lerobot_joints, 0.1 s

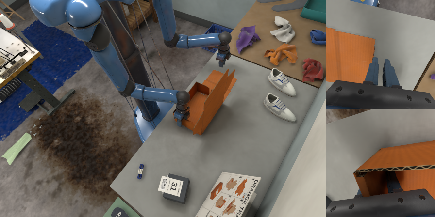R joints -25 -3 94 -12 -96 22, 384 -125 851, 1 -23 -97, -4 97 -23, 28. L joints 30 -5 103 0 -97 -28, 362 378 882, 0 0 -100, -4 100 0, 15. Torso joints 800. Base. Camera 805 -537 2030, -42 31 -85, 77 62 -15
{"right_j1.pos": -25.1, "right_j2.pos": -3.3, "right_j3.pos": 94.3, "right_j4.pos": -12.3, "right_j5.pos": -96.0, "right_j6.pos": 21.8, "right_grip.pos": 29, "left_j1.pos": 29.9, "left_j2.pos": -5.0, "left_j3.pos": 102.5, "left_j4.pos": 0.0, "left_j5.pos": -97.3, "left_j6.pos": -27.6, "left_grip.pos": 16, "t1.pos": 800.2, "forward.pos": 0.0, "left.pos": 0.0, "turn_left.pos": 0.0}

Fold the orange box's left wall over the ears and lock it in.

{"right_j1.pos": -25.8, "right_j2.pos": -3.1, "right_j3.pos": 93.2, "right_j4.pos": -13.6, "right_j5.pos": -95.6, "right_j6.pos": 22.6, "right_grip.pos": 24, "left_j1.pos": 29.9, "left_j2.pos": -5.0, "left_j3.pos": 98.6, "left_j4.pos": 0.0, "left_j5.pos": -93.4, "left_j6.pos": -27.6, "left_grip.pos": 1, "t1.pos": 799.8, "forward.pos": 0.0, "left.pos": 0.0, "turn_left.pos": 0.0}
